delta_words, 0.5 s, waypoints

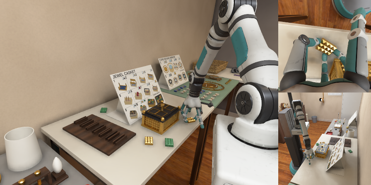R 331 502 933, 0 100 0, -100 0 -8, 46, tips 0 -31 146, 101 -33 139, 20 29 147, -16 22 145, -99 -32 141. Base. Camera 518, 2 35 94, 100 -5 0

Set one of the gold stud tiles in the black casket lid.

R left 8 up 82 near 3 ccw 1 close 15t500510496i500500501m493487495r502497499l499500499 B500500500
